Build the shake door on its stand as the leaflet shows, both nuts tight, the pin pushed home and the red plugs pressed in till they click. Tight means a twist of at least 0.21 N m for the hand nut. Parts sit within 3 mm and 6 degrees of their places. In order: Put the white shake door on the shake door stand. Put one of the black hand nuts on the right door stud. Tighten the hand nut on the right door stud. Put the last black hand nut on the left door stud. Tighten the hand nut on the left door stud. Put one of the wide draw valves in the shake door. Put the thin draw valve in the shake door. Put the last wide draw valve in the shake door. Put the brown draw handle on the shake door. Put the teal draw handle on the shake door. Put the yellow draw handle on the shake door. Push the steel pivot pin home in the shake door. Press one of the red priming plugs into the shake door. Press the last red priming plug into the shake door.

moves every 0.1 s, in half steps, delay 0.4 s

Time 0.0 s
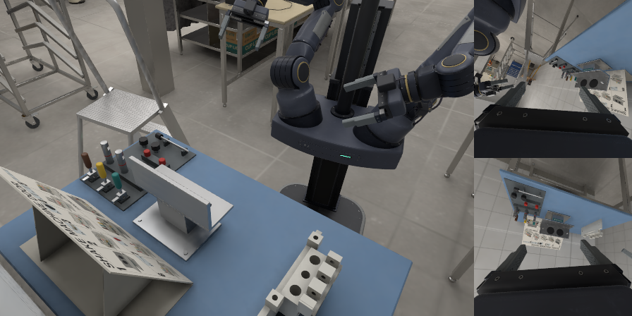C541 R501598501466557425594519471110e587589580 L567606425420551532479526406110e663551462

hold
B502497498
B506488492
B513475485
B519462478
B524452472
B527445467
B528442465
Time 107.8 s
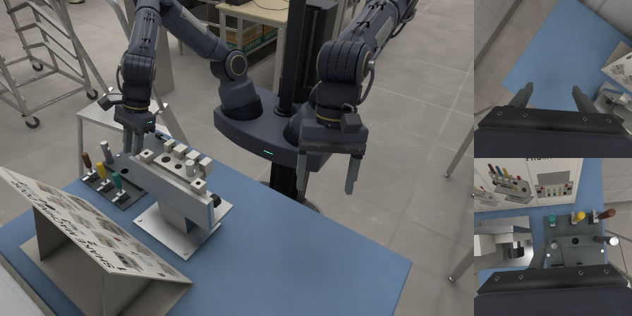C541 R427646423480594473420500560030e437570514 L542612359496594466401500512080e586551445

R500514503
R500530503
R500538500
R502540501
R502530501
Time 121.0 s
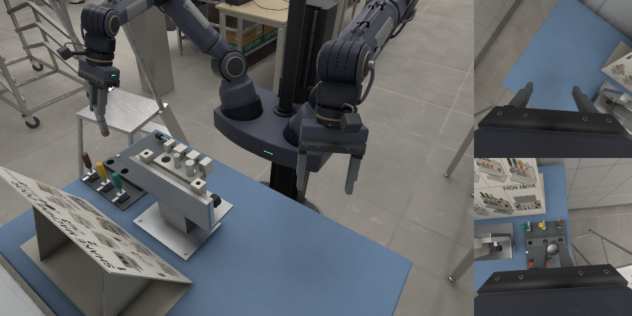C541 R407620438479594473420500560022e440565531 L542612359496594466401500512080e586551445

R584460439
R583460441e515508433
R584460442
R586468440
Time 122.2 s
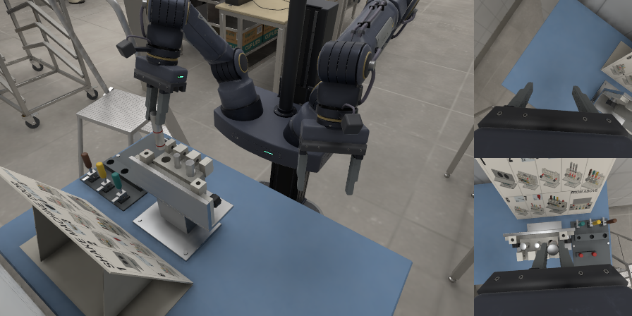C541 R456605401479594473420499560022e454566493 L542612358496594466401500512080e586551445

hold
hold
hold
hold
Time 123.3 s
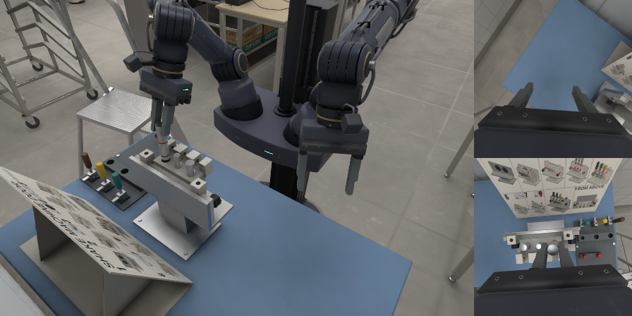C541 R456610401479594472420500560022e452567493 L542612358496594466401500512080e586551445

R500500503
R500506503
R500510503
R500518503
R500524503
R499532504
R499538504
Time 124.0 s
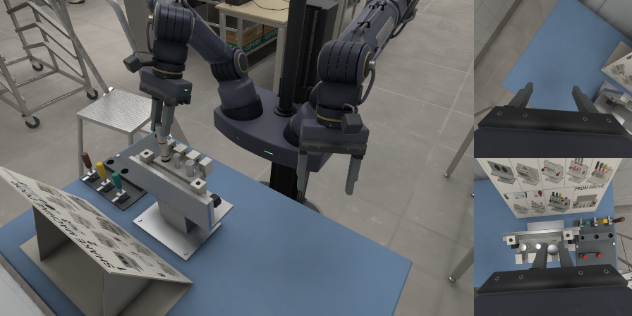C541 R456611401479594472420500560022e452567493 L542612358496594466401500512080e586551445

R500540503
R500538503
R500536503
R499530504
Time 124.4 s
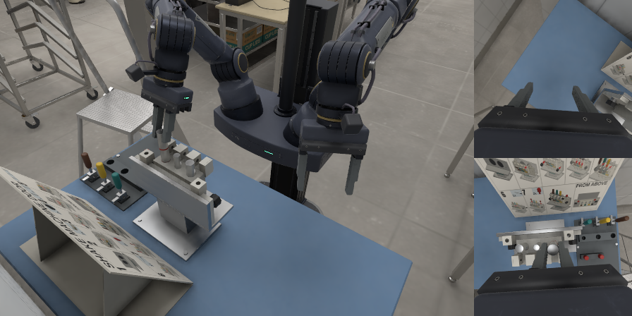C541 R456616401479594472420500560022e451568494 L542612358496594466401500512080e586551445

R500518503
R500510503
hold
hold
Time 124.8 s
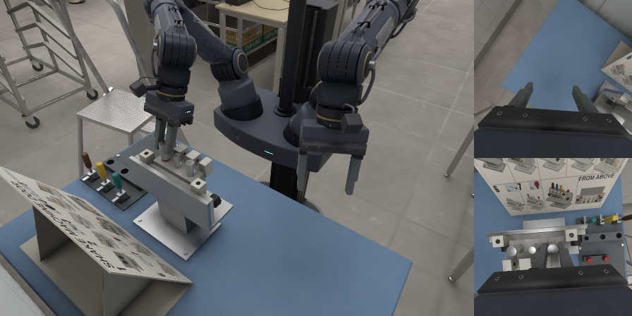C541 R456624401479594472420500560022e449569494 L542612358496594466401500512080e586551445

R500500503500500500510
R500500503500500500508
hold
hold
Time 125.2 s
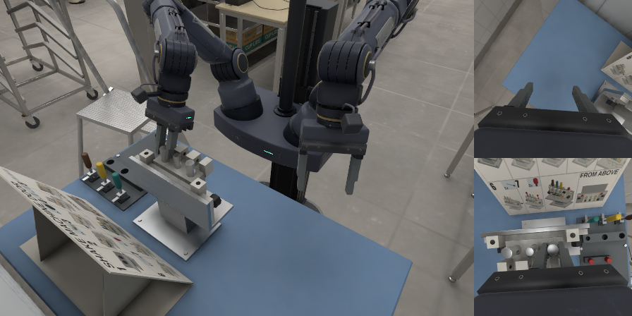C541 R456627401479594472420500560022e449569494 L542612358496594466401500512080e586551445

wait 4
R500482503
R500464503
R498438503e506496502
R489426511e504494508
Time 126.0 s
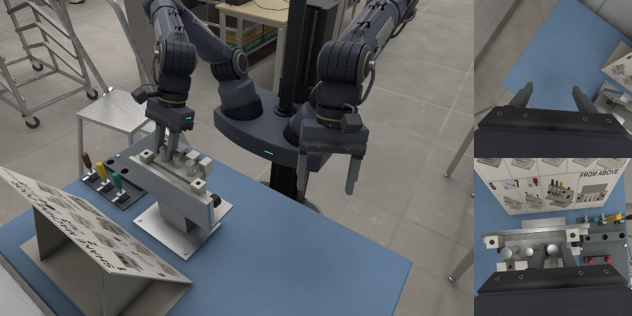C541 R456628401479594472420500560030e449569494 L542612358496594466401500512080e586551445

R464440530
R439466551
R418488565
R411502567500500500504
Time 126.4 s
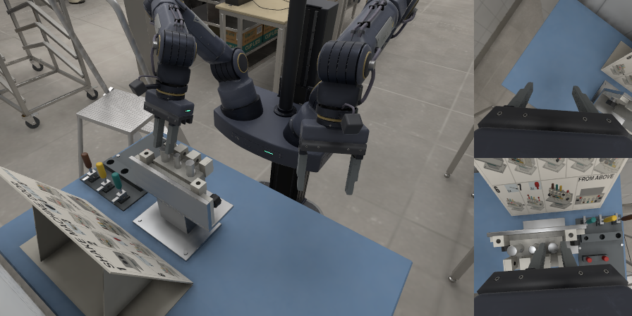C541 R456621402479594472420500560030e450568494 L542612358496594466401500512080e586551445

R410518559
R412534550e469508549
R409550540
R408560532
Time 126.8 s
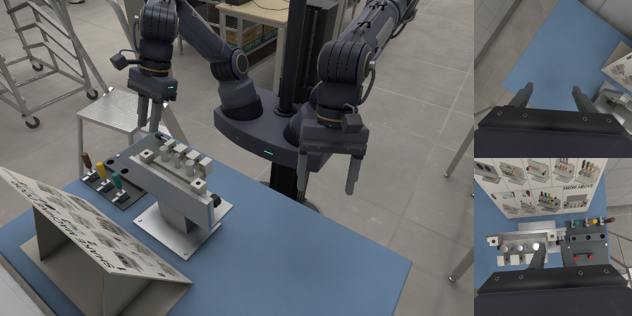C541 R442613412479594472420500560030e446565508 L542612359496594466401500512080e586551445

R409566528
R412568524
R413568526
R410566526500500500500
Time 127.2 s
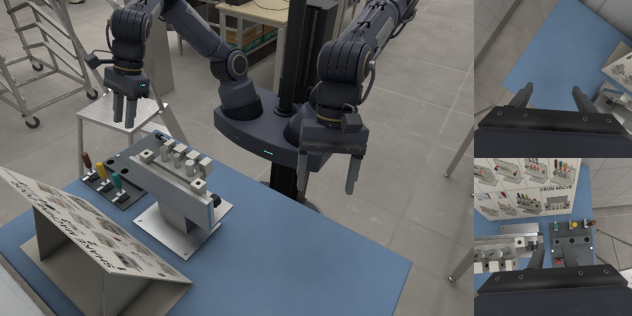C541 R426619420479594472420500560034e441566515 L542612359496594466401500512080e586551445

R413566526e461542507
R421558522
R439546518
R462528513
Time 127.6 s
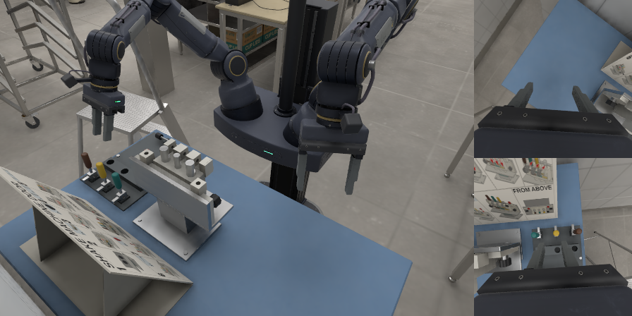C541 R405635426479594472420500560034e433573519 L542612359496594466401500512080e586551445

R485512506
R496502502
R502498501500500500500
R502498501
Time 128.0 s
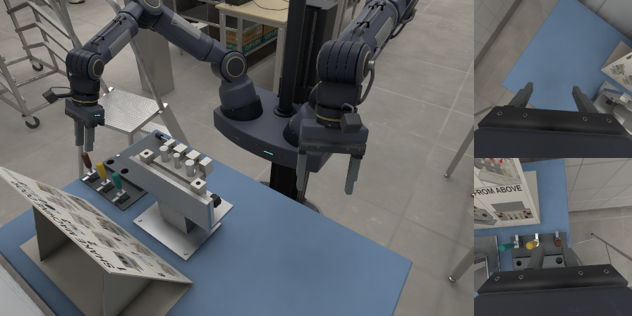C541 R391646430480594473420500560034e428578520 L542612359496594466401500512080e586551445

R502500501
R502514501
R502530501
R502544501
R503546500
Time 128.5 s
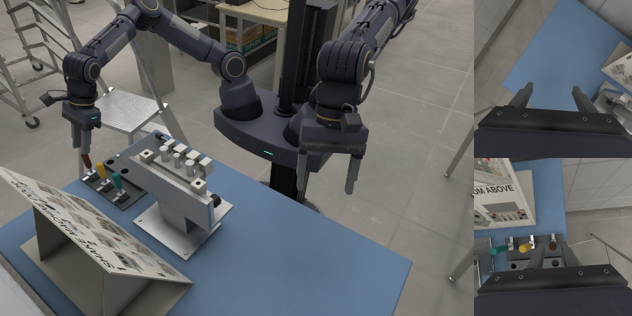C541 R389647431480594473420500560034e427580520 L542612359496594466401500512080e586551445

R504538501
R503522502
R502508501
R502502501
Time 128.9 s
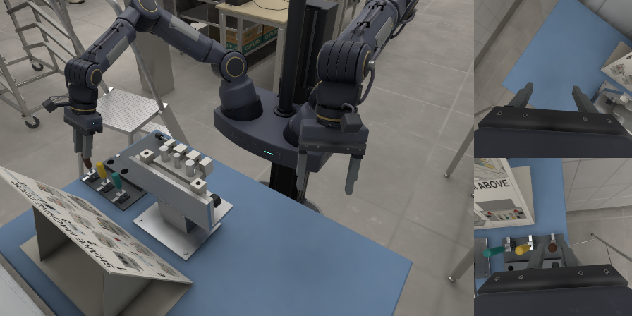C541 R389653430480594473420500560034e426581519 L542612359496594466401500512080e586551445

hold
R502498501500500500467
hold
hold
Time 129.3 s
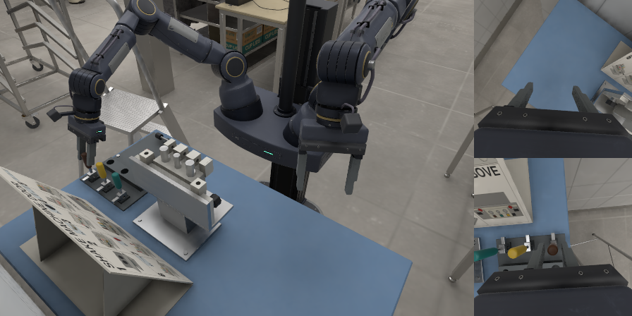C541 R389659430480594473420500560034e425583518 L542612359496594466401500512080e586551445

hold
hold
hold
hold
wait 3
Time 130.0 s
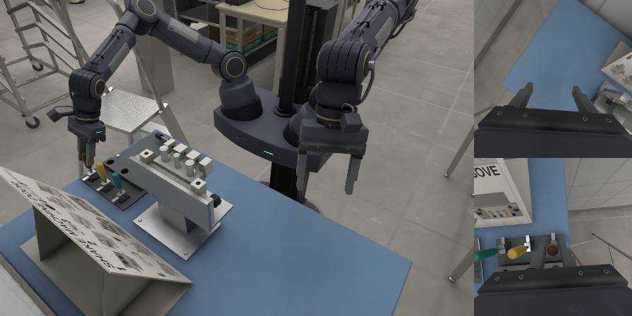C541 R389659430480594473420500560021e425583518 L542612359496594466401500512080e586551445

hold
hold
hold
R503498500
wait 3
R503484502
R503466505
R507436511e510480516
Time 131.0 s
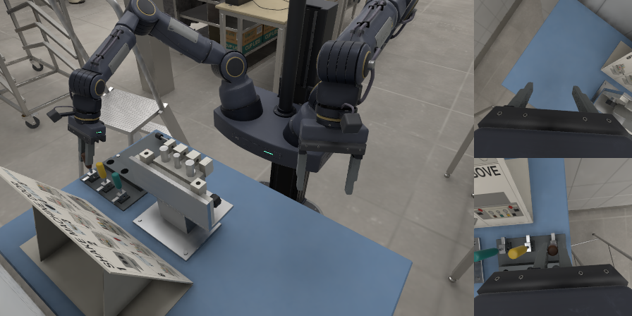C541 R389659430480594473420500560018e425583518 L542612359496594466401500512080e586551445

R516414518
R528402522
R544406522
R567420515
R588436508
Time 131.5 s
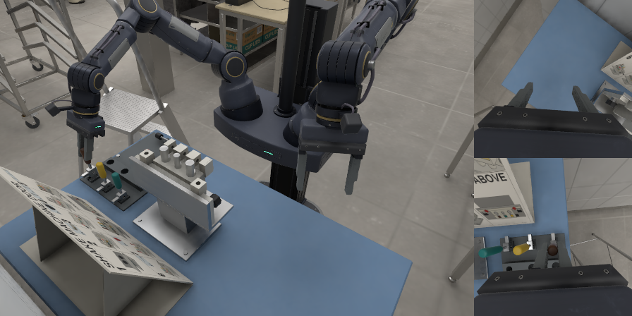C541 R390652431480594473420500560018e427580520 L542612359496594466401500512080e586551445

R602448504
R610450503e537466514
R608454502
R611454501
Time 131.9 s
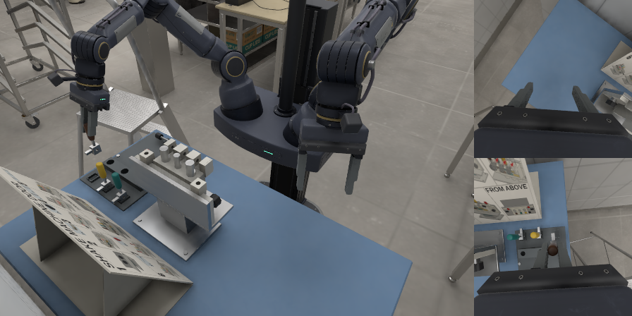C541 R401633435479594472420500560018e436568526 L542612359496594466401500512080e586551445

R610456500
R609456497
R607462490
R606468479
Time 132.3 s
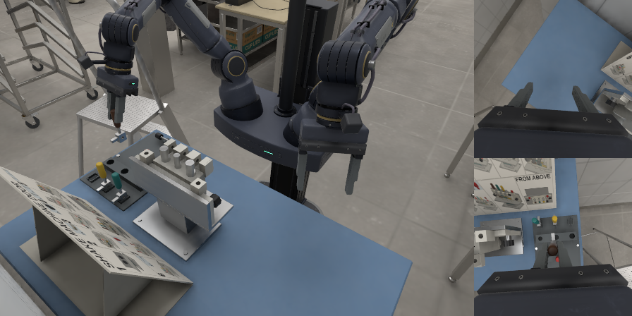C541 R420624435479594472420500560018e443563529 L542612359496594466401500512080e586551445

R601480465e501506447
R600488451
R600494441
R600496439
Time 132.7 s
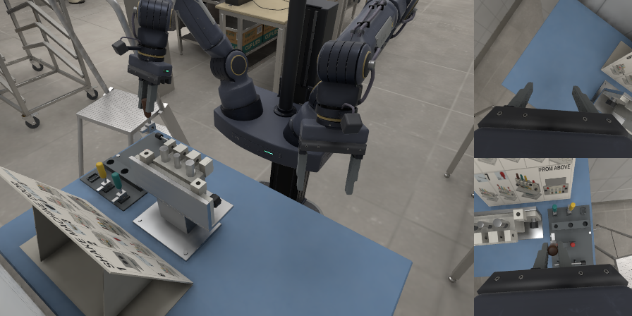C541 R443615434479594472420500560018e450558528 L542612359496594466401500512080e586551445

R601496437
R597498439
R579498442e532520418
R556500445
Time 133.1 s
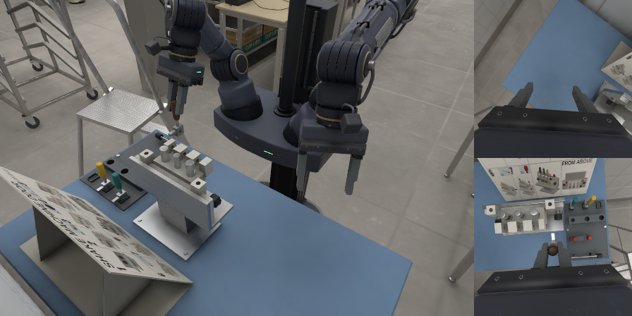C541 R466612423480594473420500560018e452560510 L542612358496594466401500512080e586551445

R519500454
R493502461
R481502475
R484500485
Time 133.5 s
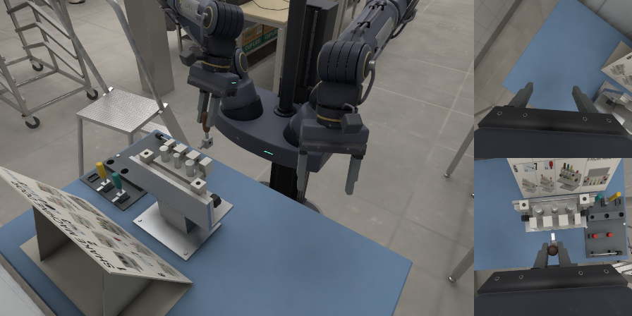C541 R484612410480594473420500560018e459564493 L542612358496594466401500512080e586551445

hold
R497498500
R500498503
hold
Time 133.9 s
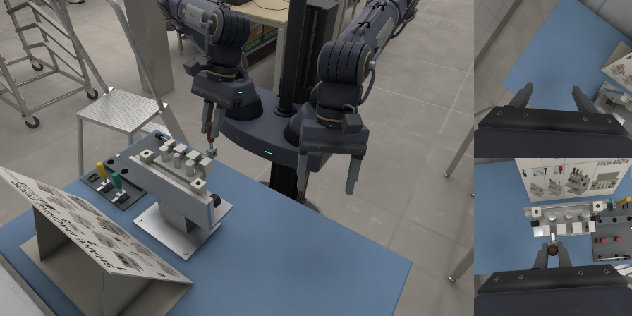C541 R484613402480594473420500560018e460566488 L542612358496594466401500512080e586551445

hold
hold
hold
R499498504
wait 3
R499498502
R496500499
R494500498
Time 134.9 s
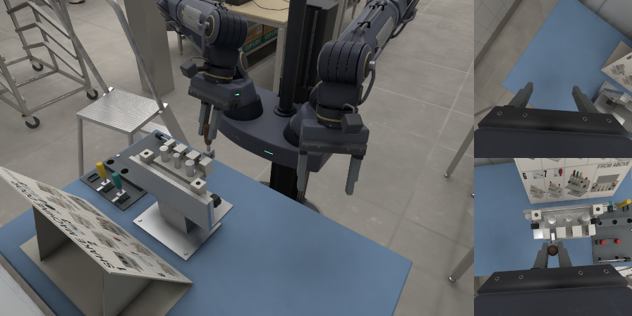C541 R483613401480594473420500560018e460566488 L542612358496594466401500512080e586551445

R492500497
R494498495
R494498495
R494498495
R492498494
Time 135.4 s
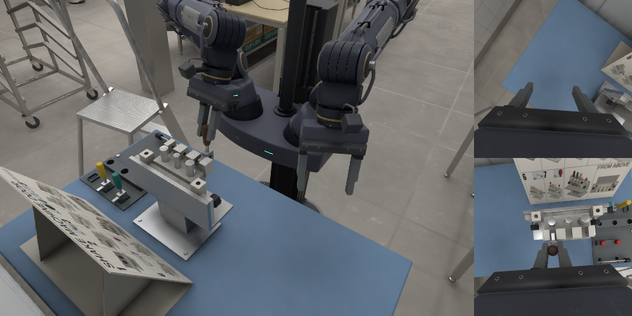C541 R482613401480594473420500560018e460567487 L542612358496594466401500512080e586551445

R492498494
R495498493
R495498493
R494498495
